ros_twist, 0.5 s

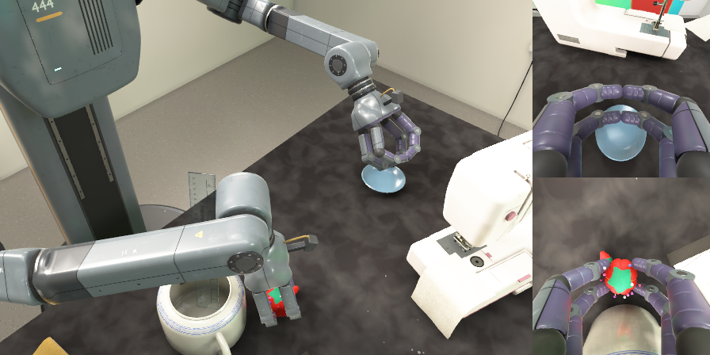R 612 18 37, 16 15 -98, 79 -62 3, 33, tips 22 -26 175, 22 25 175, -22 28 175, -22 -29 175. L 604 438 84, 77 -12 -63, -12 -99 4, 0, tips 22 9 155, 22 -7 155, -22 -8 156, -22 9 156. Camera 905 -327 802, -49 51 -71, 73 69 0

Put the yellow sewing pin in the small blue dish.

right_twist: {linear: {x: 0.000, y: 0.000, z: 0.000}, angular: {x: 0.00, y: 0.00, z: 0.00}}
right_gripper: {position: 0.018}
right_thumb: {thumb_x: 0.000, thumb_y: 0.000, thumb_z: 0.000}
right_index: {index_x: 0.000, index_y: 0.000, index_z: 0.000}
right_middle: {middle_x: 0.000, middle_y: 0.000, middle_z: 0.000}
right_ring: {ring_x: 0.000, ring_y: 0.000, ring_z: 0.000}
left_twist: {linear: {x: -0.005, y: 0.012, z: -0.007}, angular: {x: 0.03, y: -0.03, z: 0.02}}
left_gripper: {position: 0.000}
left_thumb: {thumb_x: 0.000, thumb_y: 0.000, thumb_z: 0.000}
left_index: {index_x: 0.000, index_y: 0.000, index_z: 0.000}
left_middle: {middle_x: 0.000, middle_y: 0.000, middle_z: 0.000}
left_ring: {ring_x: 0.000, ring_y: 0.000, ring_z: 0.000}
